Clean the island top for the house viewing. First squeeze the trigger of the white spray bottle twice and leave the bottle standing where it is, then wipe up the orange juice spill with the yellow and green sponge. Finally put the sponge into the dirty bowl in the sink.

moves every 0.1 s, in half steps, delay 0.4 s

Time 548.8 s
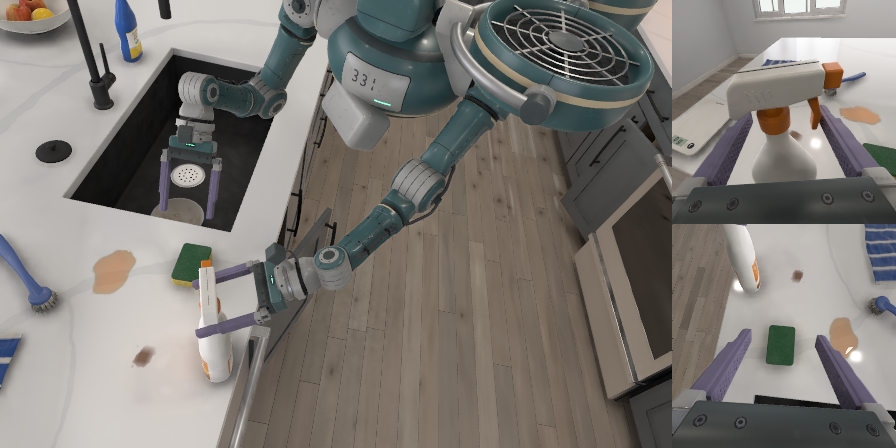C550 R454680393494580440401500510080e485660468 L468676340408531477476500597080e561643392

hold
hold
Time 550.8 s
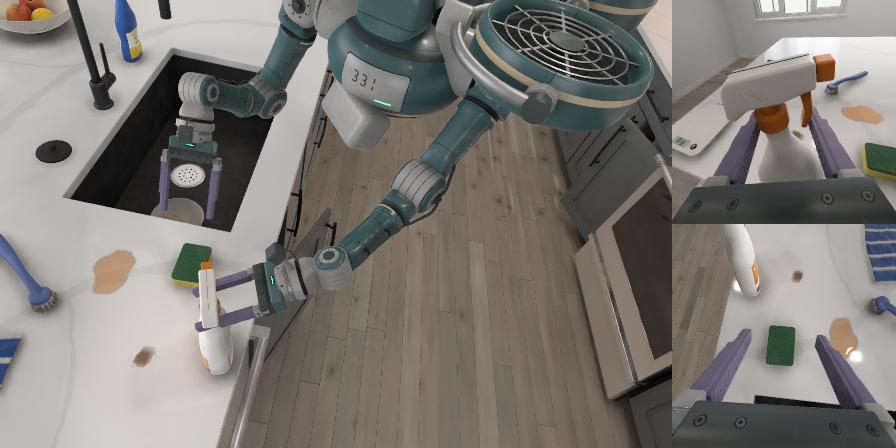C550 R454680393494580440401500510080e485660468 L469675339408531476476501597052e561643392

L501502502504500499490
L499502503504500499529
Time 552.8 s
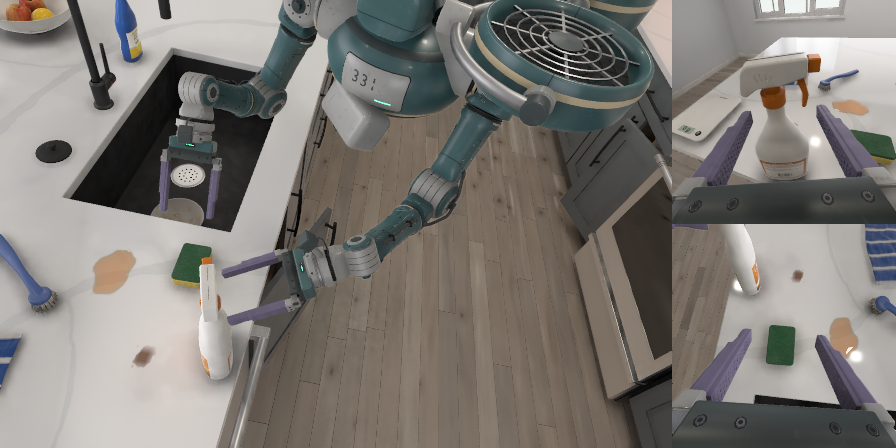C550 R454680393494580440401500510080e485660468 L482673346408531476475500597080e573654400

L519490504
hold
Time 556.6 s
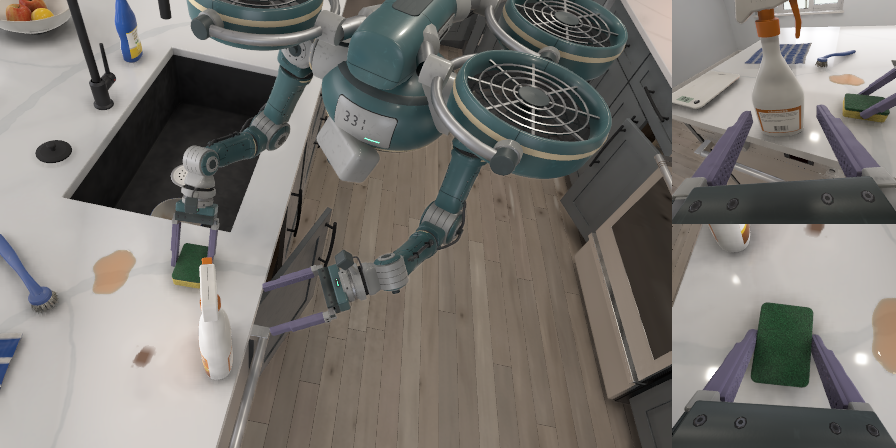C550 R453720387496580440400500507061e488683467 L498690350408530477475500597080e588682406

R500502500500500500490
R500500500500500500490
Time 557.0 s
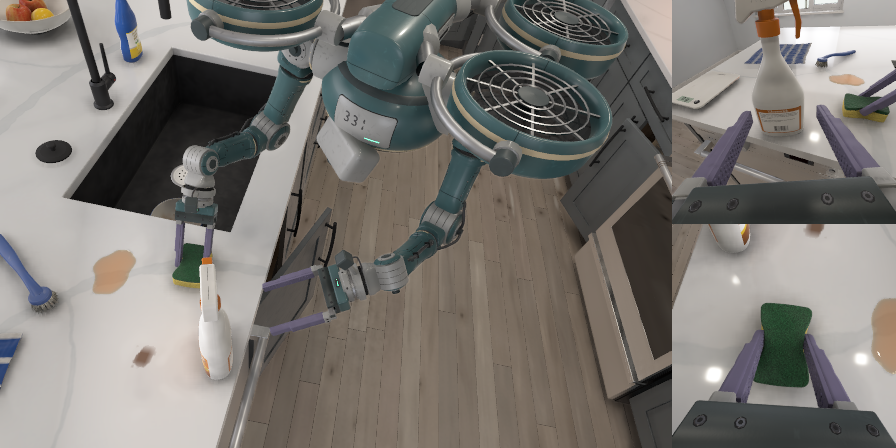C550 R453720387496580440400500507047e488683467 L498690350408530477475500597080e588682406

hold
R500500500
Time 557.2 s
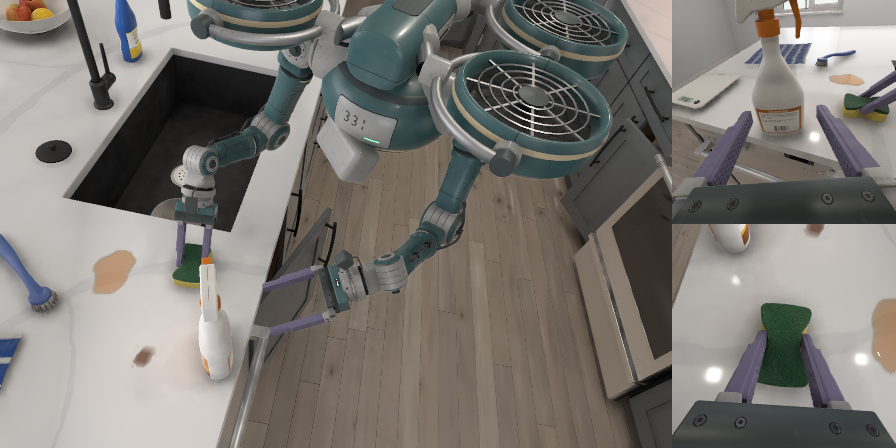C550 R453720387496580440400500507041e488683467 L498690350408530477475500597080e588682406

hold
hold
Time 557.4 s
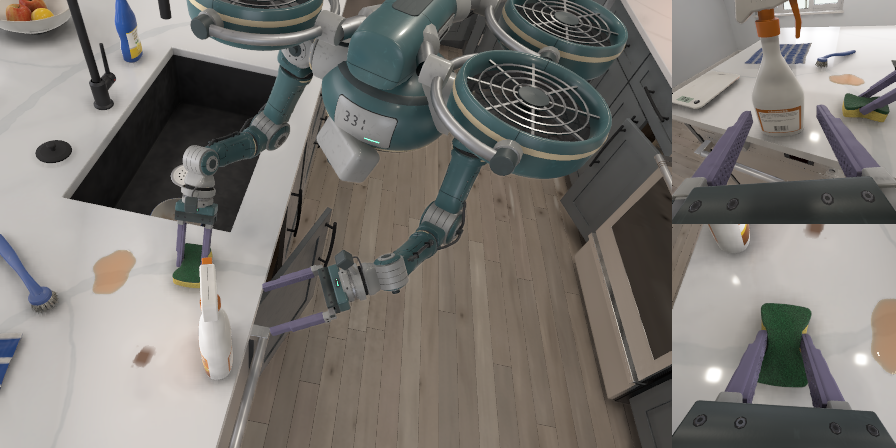C550 R453720387496580440400500507040e488683467 L498690350408530477475500597080e588682406

hold
hold
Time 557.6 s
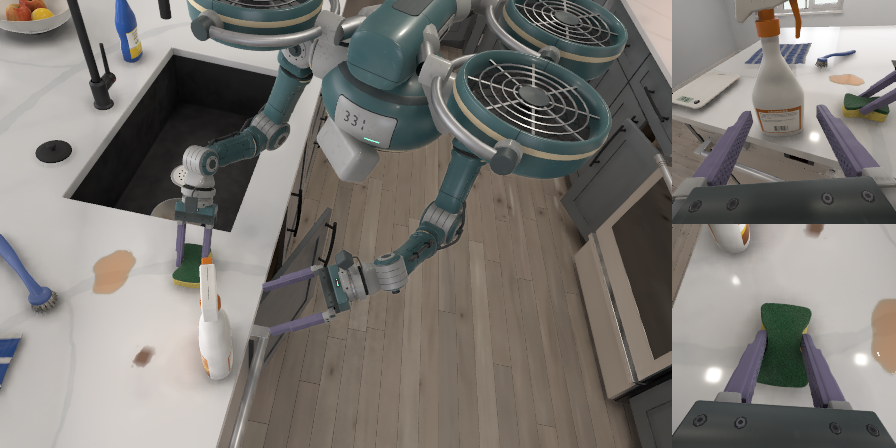C550 R453720387496580440400500507048e488683467 L498690350408530477475500597080e588682406

R493488497500500500496
R484472494500502500500
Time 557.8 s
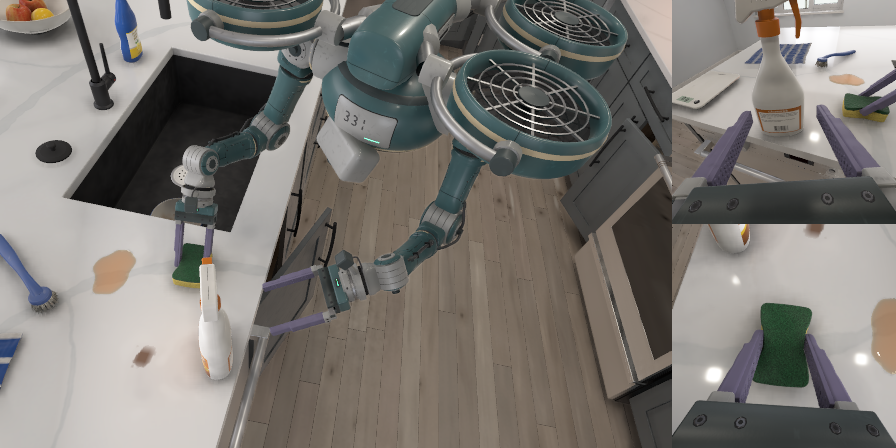C550 R453720387496580440400500507049e488683467 L498690350408530477475500597080e588682406

R460456483500508500500
R437450474500518500500
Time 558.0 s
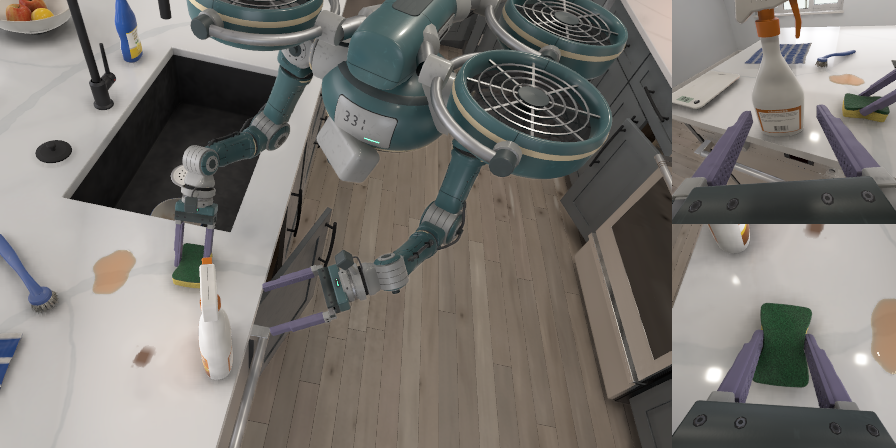C550 R453720387496580440400500507049e488683467 L498690350408530477475500597080e588682406

R417464468500530500500
R409484467498538501490
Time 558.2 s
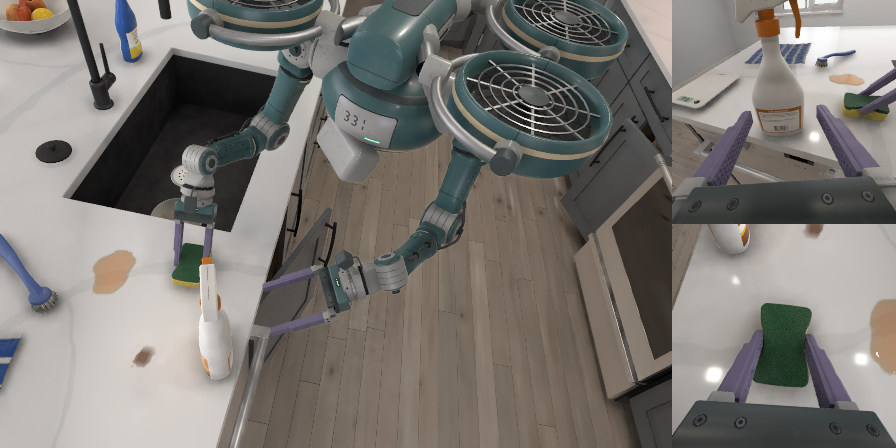C550 R453719387496580440400500507049e488683467 L498690350408530477475500597080e588682406

R408500465498540501490e494474432
R414506468498538501506e500472428
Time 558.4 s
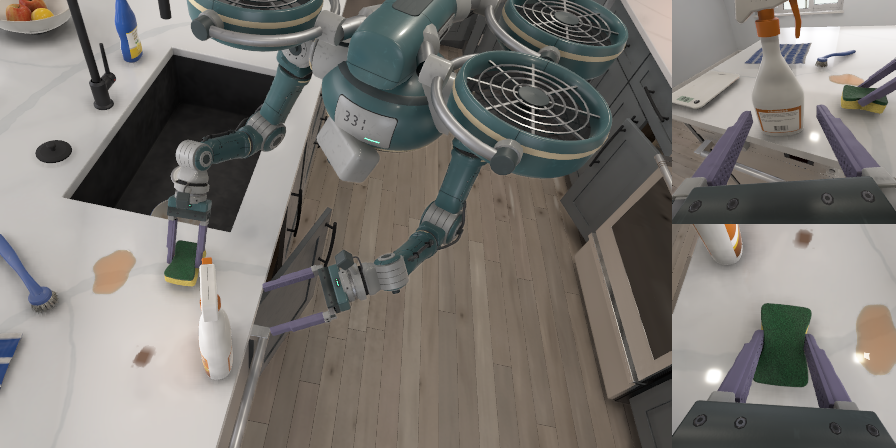C550 R448714385494580440401500510047e486682465 L498690350408530477475500597080e588682406

R447504477500526500500e504480447
R478502493
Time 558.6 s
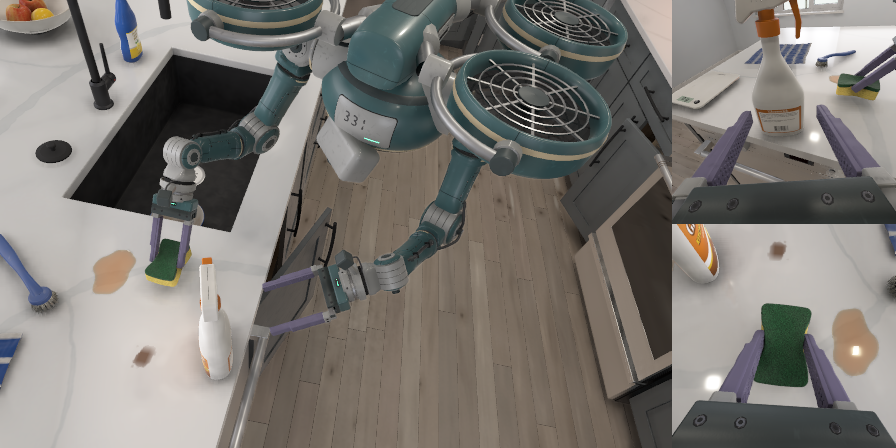C550 R440711382487580441402500521043e482680460 L498690350408530477475500597080e588682406

hold
R500502500
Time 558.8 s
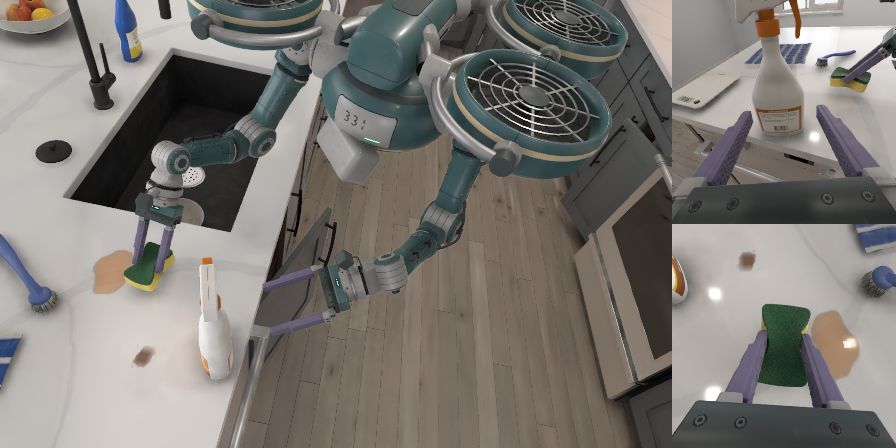C550 R431711379480580443406500534040e481677454 L498690350408530477475500597080e588682406

hold
hold
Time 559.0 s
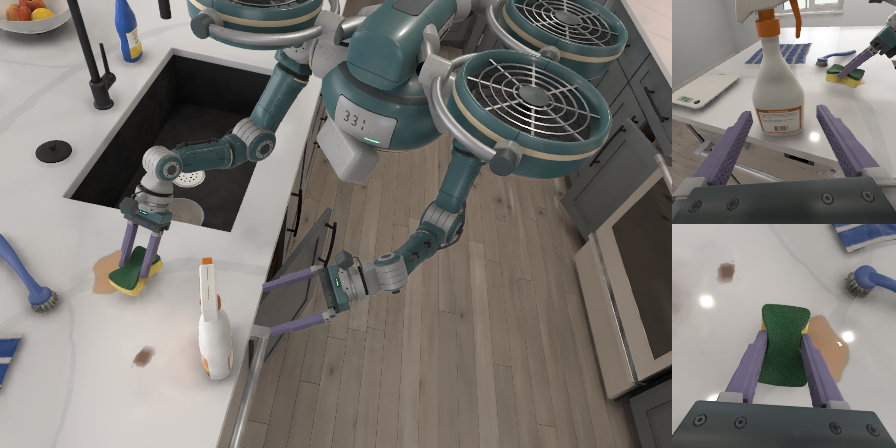C550 R426711377476580445409501541040e481675447 L498690350408530477475500597080e588682406

R488500496500506500500e501494487
R475502490500512500500e500486474
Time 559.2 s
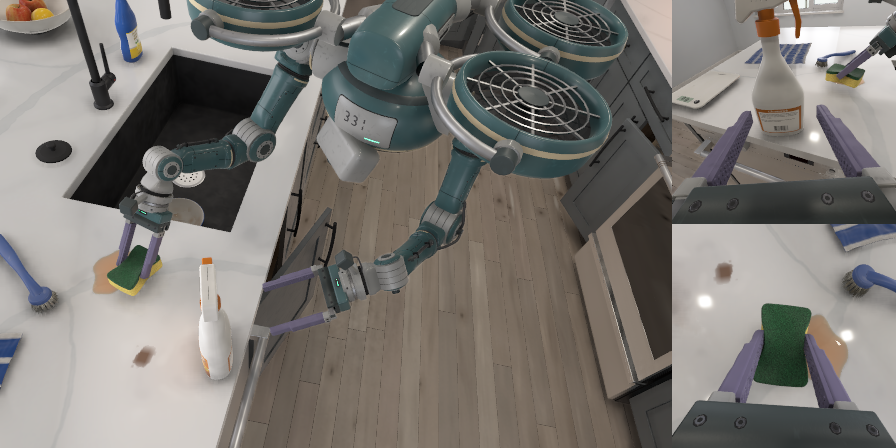C550 R426712377475580445409500541048e481675447 L498690350408530477475500597080e588682406

R461502485500518500500e494476466
R456502484500520500500e489470464
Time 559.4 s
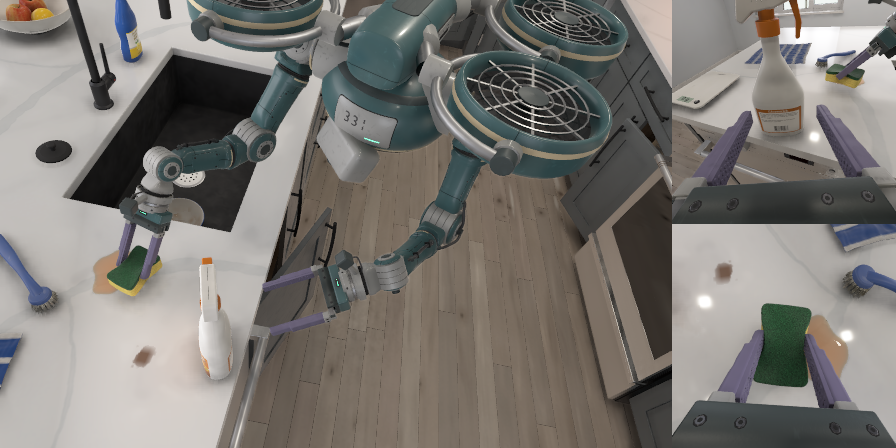C550 R426712377475580445409500541048e481675447 L498690350408530477475500597080e588682406

R458502484500518500500e488470467
R468502488501514502500e488476474
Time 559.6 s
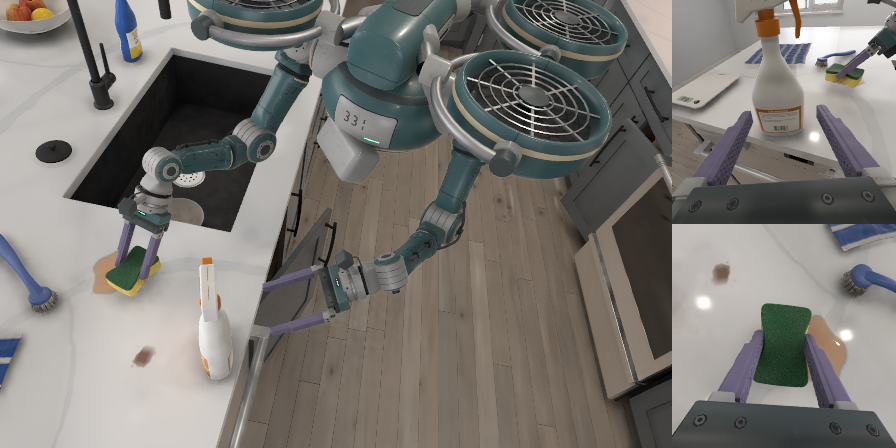C550 R425712376474580445410500544048e481675446 L498690350408530477475500597080e588682406

R480502494501508502500e493486486
hold
